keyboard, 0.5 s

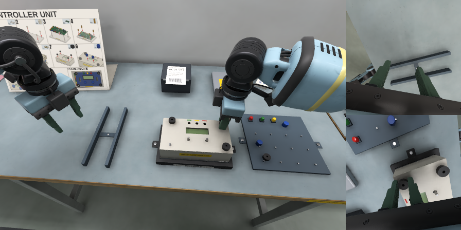R 150 401 310, 0 100 1, -20 1 -98, 20. L -294 375 296, 0 100 -1, 54 1 84, 55. Base. Head 4 50. Camera 1291, 0 77 64, 100 0 0

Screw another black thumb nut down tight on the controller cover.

R> q36 z15
